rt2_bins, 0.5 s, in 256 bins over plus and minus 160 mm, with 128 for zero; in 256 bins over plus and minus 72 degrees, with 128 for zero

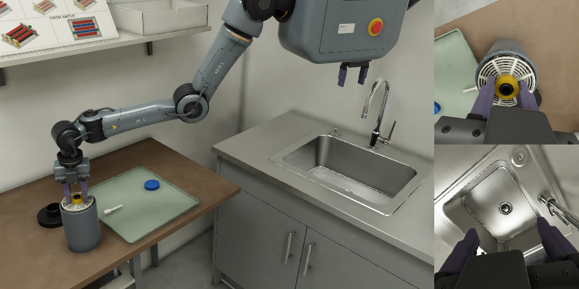R 314 -380 371, 0 0 -100, 0 -100 0, 94. L 111 758 180, 0 0 -100, 10 100 0, 36. Base. Camera -923 739 888, 81 -34 -47, -37 -93 4

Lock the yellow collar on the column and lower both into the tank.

0 128 128 128 128 128 128 0 128 128 107 128 128 128 106 128 128 128
